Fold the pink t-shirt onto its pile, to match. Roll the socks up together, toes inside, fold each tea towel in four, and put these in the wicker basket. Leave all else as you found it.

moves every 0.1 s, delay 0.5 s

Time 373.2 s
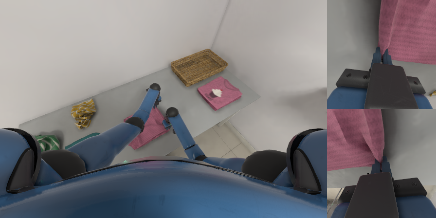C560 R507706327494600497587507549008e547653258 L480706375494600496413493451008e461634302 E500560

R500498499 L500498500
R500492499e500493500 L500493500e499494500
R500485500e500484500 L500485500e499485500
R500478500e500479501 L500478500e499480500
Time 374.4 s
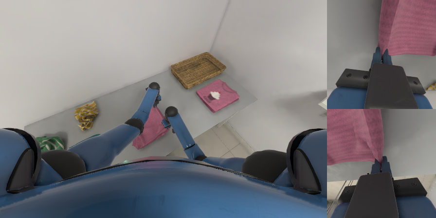C560 R507704327494600497587507549008e547653258 L480704375494600497413493451008e461634301 E500560

R500490499e500484500 L500490500e500483500
hold
hold
L500499500
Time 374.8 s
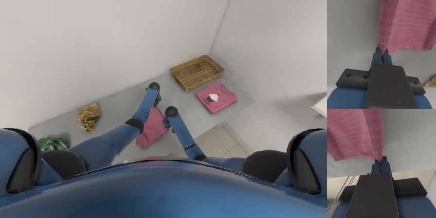C560 R507704327494600497587507549008e547654258 L480704375494600497413493451008e461635301 E500560

hold
R500499500
hold
hold
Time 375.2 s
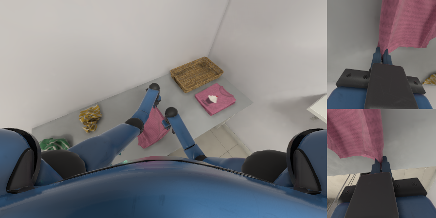C560 R507705327494600496587507549008e547653258 L480706375494600497413493451008e461634302 E500560

R502497501501500498500 L502497501501500498500
R505494501502500496500 L505494501503500495500
R508489502504500493500 L508489502504500493500
R511485503505500490500 L511485503505500491500
R514481504507500488500 L515481505507500488500
R518479505508500487500 L518479505508500486500
